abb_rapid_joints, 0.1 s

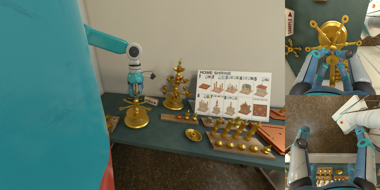R joints 64 47 -70 137 75 -94 6, 276 -151 251, 0 0 -100, -8 100 0, 126, tips 0 -73 123, 72 0 123, 0 72 123, -72 0 123. L joints 6 86 -26 113 78 -72 122, 318 492 180, 0 0 -100, 8 -100 0, 14, tips 0 14 123, 14 0 123, 0 -14 123, -13 0 123. Torso joints 559. Base. Head 60 28. Camera 121 79 421, 44 76 -47, 87 -50 0
T_ROB_R: MoveAbsJ [63.7,46.8,-69.9,136.9,74.7,-93.9,5.5], vmax, fine, tool0;
T_ROB_R: g_MoveTo 126.1;
T_ROB_R: Set_thumb [0.0,-72.5,123.2];
T_ROB_R: Set_index [72.4,0.0,123.3];
T_ROB_R: Set_middle [0.0,72.4,123.3];
T_ROB_R: Set_ring [-72.4,0.0,123.3];
T_ROB_L: MoveAbsJ [6.0,86.0,-26.3,112.8,77.7,-72.5,122.4], vmax, fine, tool0;
T_ROB_L: g_MoveTo 13.9;
T_ROB_L: Set_thumb [0.0,13.5,123.2];
T_ROB_L: Set_index [13.5,0.0,122.6];
T_ROB_L: Set_middle [0.0,-13.7,122.8];
T_ROB_L: Set_ring [-13.5,0.0,123.0];
Set_torso [559.4];
Set_base [0.0,0.0,0.0];
Set_head [60.1,28.2];

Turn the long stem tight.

T_ROB_R: MoveAbsJ [63.8,46.8,-69.9,136.9,74.8,-93.9,5.5], vmax, fine, tool0;
T_ROB_L: MoveAbsJ [6.8,86.9,-28.0,112.8,78.2,-71.2,95.5], vmax, fine, tool0;
T_ROB_L: g_MoveTo 0.0;
T_ROB_L: Set_thumb [0.0,6.7,120.0];
T_ROB_L: Set_index [6.6,0.0,119.0];
T_ROB_L: Set_middle [0.0,-5.6,119.1];
T_ROB_L: Set_ring [-3.7,0.0,118.4];
Set_base [0.2,0.0,0.0];
